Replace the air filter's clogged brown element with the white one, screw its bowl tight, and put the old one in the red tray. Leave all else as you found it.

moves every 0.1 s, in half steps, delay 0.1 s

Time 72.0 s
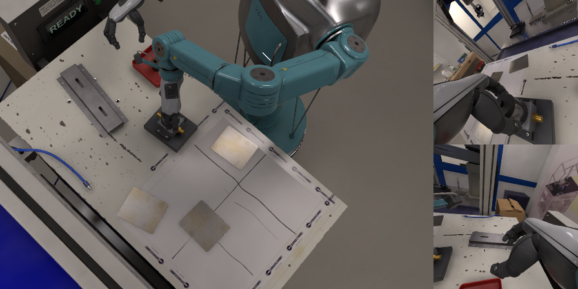C569 R460786431514588455405500470056t515512625i521582626m504582625e476767530 L491801381501600500482500598060t515491624i521416625m504416625e544733368

L500500500
Lt500498500i500502500m500502500
Lt500495500i500505500m500505500
Lt500495500
Lt500495500i500505500m500505500
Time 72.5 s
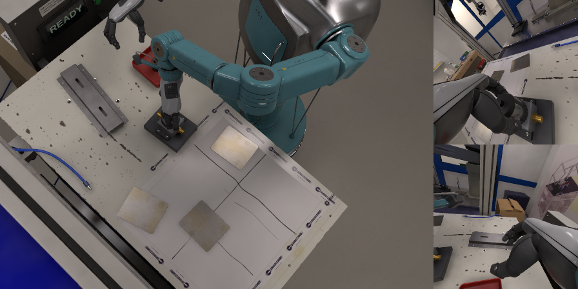C569 R460786431514588455405500470056t515512625i521582626m504582625e476767530 L491801381500600500482500598054t515488624i521419625m504419625e544732368

Lt500496500i500505500m500505500
Lt500496500i500505500m500505500
Lt500501500i501500500m500505500
L500500500500518500500t500492499i500505499m500502499
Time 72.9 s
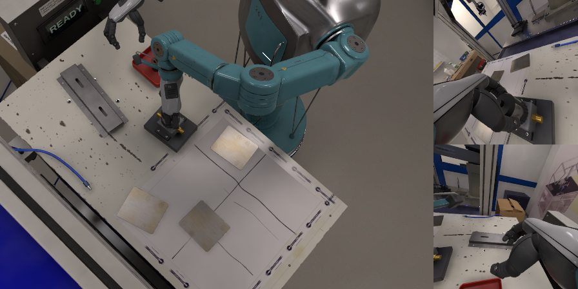C569 R460786431514588455405500470056t515512625i521582626m504582625e476767530 L491801381500600500483500598047t515485624i521423625m504423625e544732368

L500500500500540500500t501479497i500513498m500505499
L500500500500568500500t502468492i499520496m500509497
L500500500500590500500e549476448
L502500499500602500500t502468491i499521495m500512497
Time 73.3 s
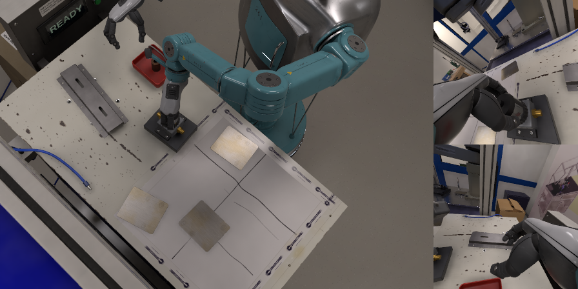C569 R460786431514588455405500470056t515512625i521582626m504582625e476767530 L491802381500600500520500598044t516483624i521424625m504424625e547731364

L502500499500604500500
L501500497500604500500e572502433
L501500497502604499500
L501500497502604499500e572510446
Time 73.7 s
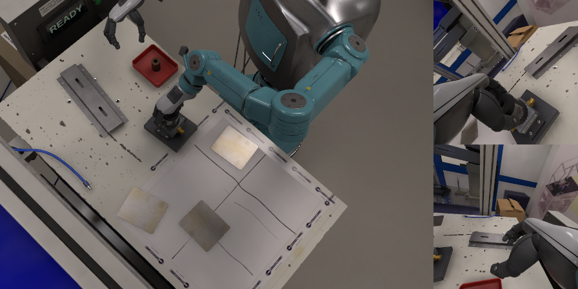C569 R460786431514588455405500470056t515512625i521582626m504582625e476767530 L491802382500600499582500557043t516483624i521424625m504424625e560729351

L501502497500602500500
L501502497500592500500
L501502497502578499500
L499500498503570501500
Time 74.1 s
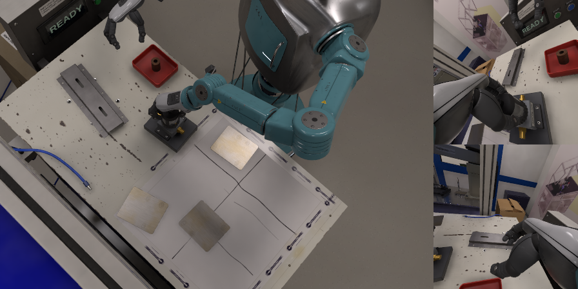C569 R460786431514588455405500470056t515512625i521582626m504582625e476767530 L491802382500600499599500490043t516482624i521424625m504424625e573731342

L499500498503570501500e507544485
L499500496500572500500e497564486
L499502496500572500500
L499502496499580498500
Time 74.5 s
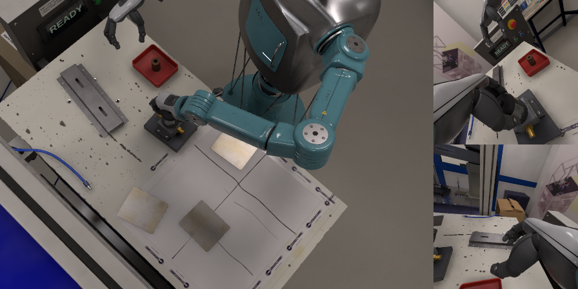C569 R460786431514588455405500470056t515512625i521582626m504582625e476767530 L491802382500600499581500441043t517482624i521424625m504424625e575740338

L499502498501592497500t499469491
L499502498502600499500
L499502496502604499500e420524550
L497502499499604498500
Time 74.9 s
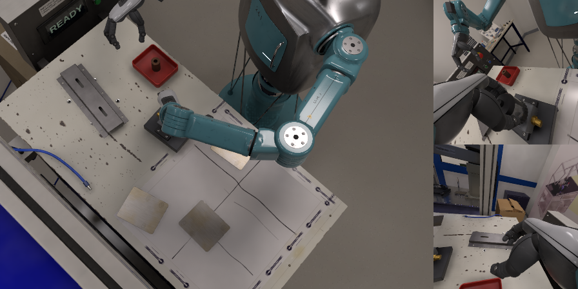C569 R460786431514588455405500470056t515512625i521582626m504582625e476767530 L491802381499600500526500403043t516482624i521424625m504424625e566751342

L497502499499604498500
L497500499499588498500
L498500501499568498500
L498500501499540498500
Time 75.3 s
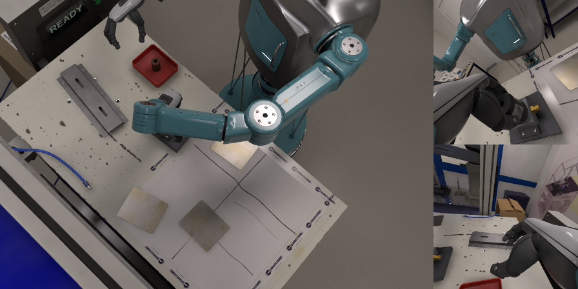C569 R460786431514588455405500470056t515512625i521582626m504582625e475767530 L491802381500600501459501409043t516482624i521424625m504424625e549753356

hold
hold
L498500501498500501500t499473493i499519496m501510497
Lt499489498i499508499m501504499
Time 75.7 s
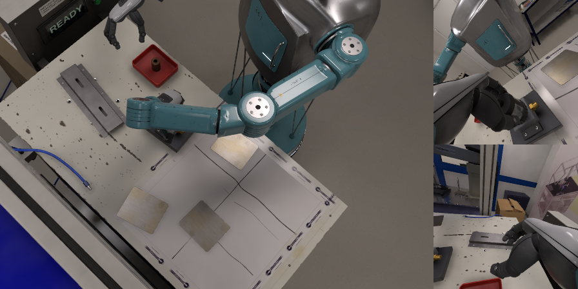C569 R460786431514588455405500470056t515512625i521582626m504582625e475767530 L491802381500600501448500415043t516482624i522424625m504424625e544753361

Lt500501500i500499500m500499500
L498500501499496498500t500501500i500499500
L498500501499476498500t500502500i500499500m500499500e515494482
L499502503500454500500t500502500i500499500m500498500
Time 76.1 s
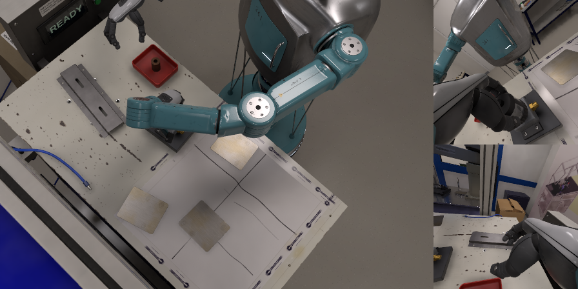C569 R460786431514588455405500470056t515512625i521582626m504582625e475767530 L491802381500600500450500413047t516484624i522422625m504422625e545753361

L500500500500426500500t500504500i500496500m500496500
L500500500500406500500t500507500i499491500m500492500e581496424
L502500499500398500500t499506500m500495500
L503498501503396501500t499503500i500497500e586482437
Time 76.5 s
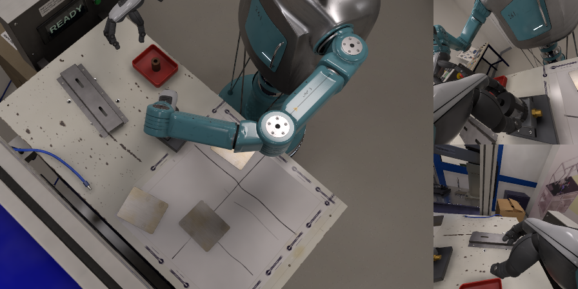C569 R460786431514588455405500470056t515512625i521582626m504582625e476767530 L491802381500600499505499400058t516489624i521416626m504417625e556752349

L501500502503398501500i500501500
L500500500503400501500i500502500e563458468
L500498500503410501500e542438487
L501498502501422502500
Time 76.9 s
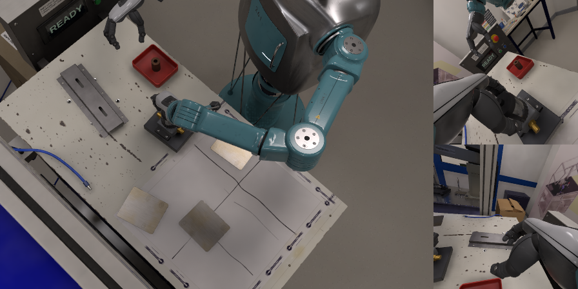C569 R460786431514588455405500470056t515512625i521582626m504582625e475767530 L491802381500600499571499430061t515491624i521415626m504415625e572746339

L501500502500428500500
L500500500502430499500e501466508
L500500500502430499500e496486506
L500500500500428500500
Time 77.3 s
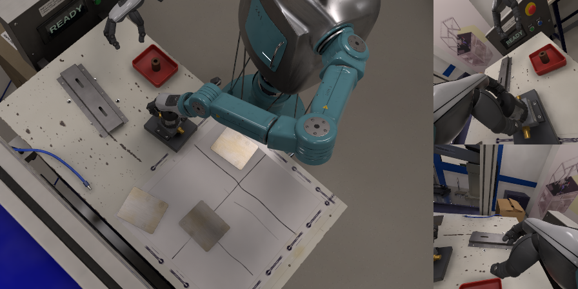C569 R460786431514588455405500470056t515512625i521582626m504582625e476767530 L491802381501600500597499476061t515491624i521415626m504415625e575735339

L498498501498418501500
L496498501499406503500
L496500501501398502500
L497500499500396500500e428488554
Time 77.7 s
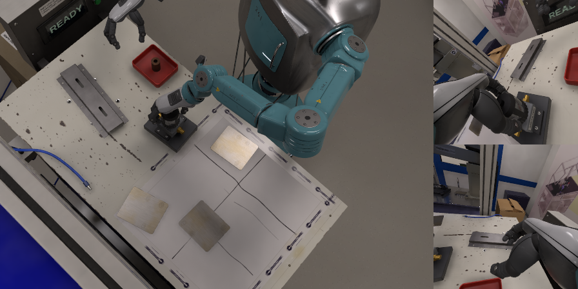C569 R460786431514588455405500470056t515512625i521582626m504582625e475767530 L491802381500600500589500546061t515491624i521415626m504415625e565733345

L497500499500396500500
L500500500499396498500e428496567
L502502499499394498500
L500500500499396498500
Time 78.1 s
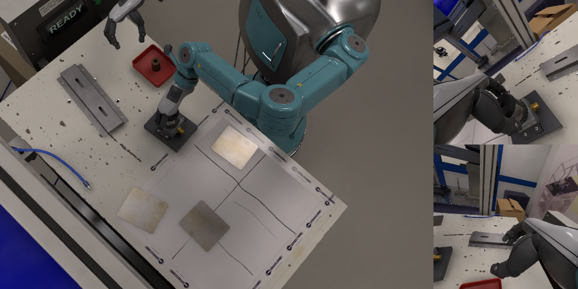C569 R460786431514588455405500470056t515512625i521582626m504582625e476767530 L490802381500600500532500595061t515491624i521415626m504415625e551732358

L501502502499414498500
L503502501499436498500
L503502501499464498500
L501500502500486500500
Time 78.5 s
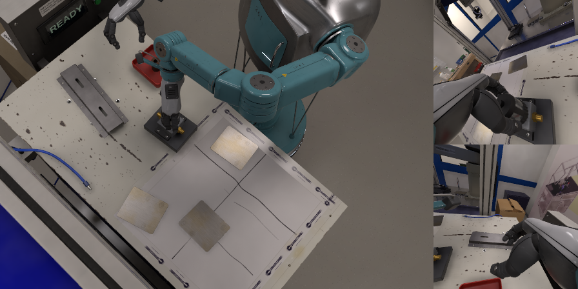C569 R460786431514588455405500470056t515512625i521582626m504582625e476767530 L491802381500600500485500599061t515491624i521415626m504415625e544736365

Le499492504
L500500500
hold
Lt500498500i500502500m500502500
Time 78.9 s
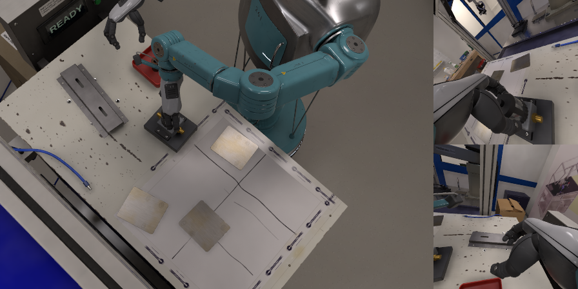C569 R460786431514588455405500470056t515512625i521582626m504582625e475768530 L491802381500600500482500598061t515491624i521415626m504415625e544735367

Lt500495500i500504500m500505500
Li500504500
Lt500495500i500505500m500505500
Lt500496500i500505500m500505500
Lt500496500i500505500m500505500
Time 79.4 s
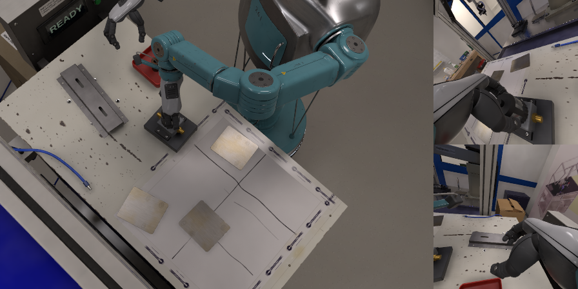C569 R460786431514588455405500470056t515512625i521582626m504582625e475767530 L491802381500600500482500598050t516486624i521420626m504421625e544735367

L500500500500502500500t500496500i500505500m500505500
L500500500500520500500t500491499i500506499m500503499
L500500500500544500500t501479496i500513497m500506498
L498502501500570500500t502468492i499520495m501510497
L500500500500592500500e549478448
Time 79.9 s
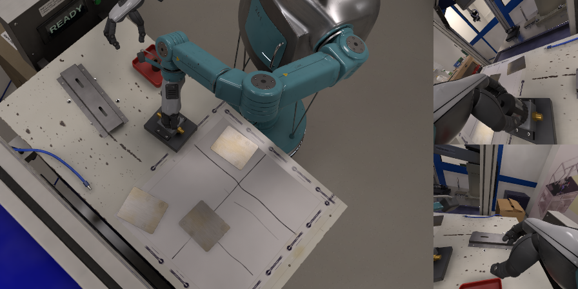C569 R460786431514588455405500470056t515512625i521582626m504582625e475767530 L491802381500600500498500600045t516484624i521424625m504424625e546734364

L500500500500602500500t502468491i499521495m501512497
L500500500500604500500
L500500500500604500500e574500435
L502500499500604500500
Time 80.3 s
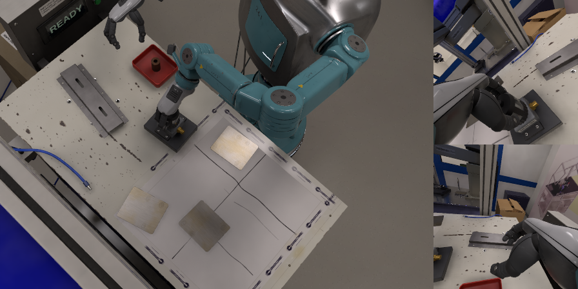C569 R460786431514588455405500470056t515512625i521582626m504582625e476767530 L491802381500600500564500577043t516483624i521424625m504424625e557732352

L502500499502602499500
L502500499502602499500e563514458
L502502499502592499500e541500479
L501502497500580500500
